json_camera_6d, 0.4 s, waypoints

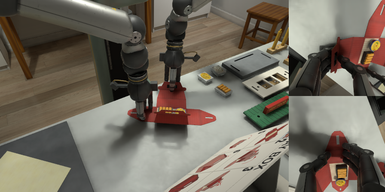R -3 52 775, 10 72 69, 9 -69 71, 30, tips 0 -25 145, 23 23 147, 0 23 147, -23 22 146. L 108 -38 866, -1 91 40, -12 40 -91, 0, tips 0 10 146, 23 -9 147, 0 -8 147, -23 -9 147. Base. Camera 577, -2 -74 -67
{"right": {"position": [-0.003, 0.052, 0.775], "rotation": [-0.990, 0.011, 0.138, 0.092, -0.695, 0.713], "gripper": 0.030, "thumb": [0.000, -0.025, 0.145], "index": [0.023, 0.023, 0.147], "middle": [0.000, 0.023, 0.147], "ring": [-0.023, 0.022, 0.146]}, "left": {"position": [0.108, -0.038, 0.866], "rotation": [0.993, 0.059, -0.100, -0.115, 0.400, -0.909], "gripper": 0.000, "thumb": [0.000, 0.010, 0.146], "index": [0.023, -0.009, 0.147], "middle": [0.000, -0.008, 0.147], "ring": [-0.023, -0.009, 0.147]}, "base": [0.000, 0.000, 0.000]}

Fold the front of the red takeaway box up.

{"right": {"position": [-0.003, 0.055, 0.778], "rotation": [-0.990, 0.015, 0.141, 0.091, -0.696, 0.712], "gripper": 0.031, "thumb": [0.000, -0.026, 0.145], "index": [0.023, 0.023, 0.147], "middle": [0.000, 0.023, 0.147], "ring": [-0.023, 0.023, 0.146]}, "left": {"position": [0.107, -0.042, 0.845], "rotation": [0.993, 0.058, -0.102, -0.118, 0.463, -0.879], "gripper": 0.000, "thumb": [0.000, -0.011, 0.134], "index": [0.023, 0.005, 0.141], "middle": [0.000, 0.003, 0.141], "ring": [-0.023, 0.001, 0.142]}, "base": [0.000, 0.000, 0.000]}
